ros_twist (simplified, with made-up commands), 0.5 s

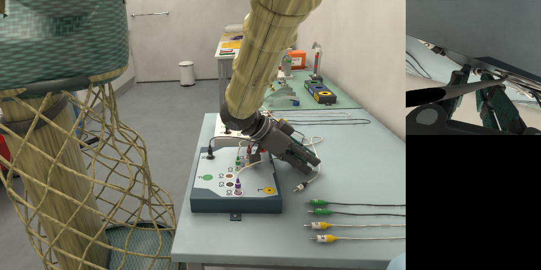R 622 -325 35, 76 -10 -64, 13 99 0, 22. Base. Camera 290 -896 424, 10 90 -43, 99 -15 -7

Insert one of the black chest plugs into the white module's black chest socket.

twist: {linear: {x: 0.001, y: 0.001, z: -0.001}, angular: {x: 0.00, y: 0.00, z: 0.00}}
gripper: {position: 0.000}
cmd_vel: {linear: {x: 0.000, y: 0.000}, angular: {z: 0.000}}
